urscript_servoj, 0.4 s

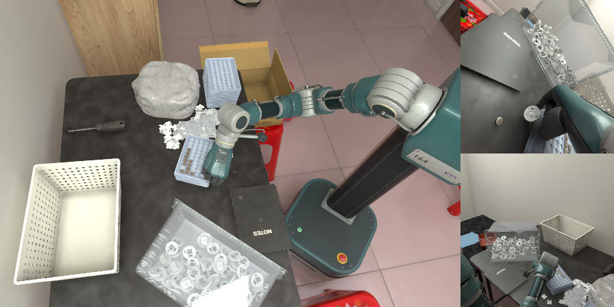R joints -21 31 44 110 62 -77 -53, 350 -468 20, 10 -17 -98, 90 44 1, 9, tips 15 29 124, 16 63 126, 6 44 68, -10 41 62, -21 40 56. Torso joints 611. Camera 731 -259 949, -45 -21 -87, -56 82 10
servoj([-0.3730, 0.5439, 0.7701, 1.9139, 1.0760, -1.3501, -0.9200])
rq_move(230)
set_thumb([0.015, 0.029, 0.124])
set_index([0.016, 0.063, 0.126])
set_middle([0.006, 0.044, 0.068])
set_ring([-0.010, 0.041, 0.062])
set_little([-0.021, 0.040, 0.056])
set_torso([0.611])

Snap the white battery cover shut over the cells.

servoj([-0.3854, 0.5644, 0.7844, 1.9425, 1.1211, -1.3856, -0.9329])
rq_move(255)
set_thumb([0.016, 0.034, 0.123])
set_index([0.016, 0.059, 0.125])
set_middle([0.006, 0.044, 0.069])
set_ring([-0.010, 0.040, 0.062])
set_little([-0.021, 0.039, 0.056])
